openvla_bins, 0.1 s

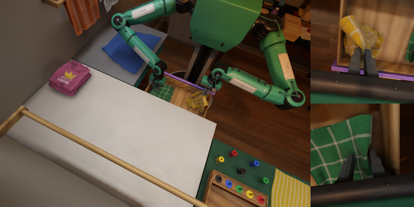R 4 -110 1173, -12 56 82, -91 -40 14, 30. L 309 -63 1000, -12 54 83, -90 -41 14, 8. Base. Camera 1664, 9 -49 -87

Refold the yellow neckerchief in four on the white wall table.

128 127 126 128 128 128 70 128 128 128 128 128 128 13 128 128 128
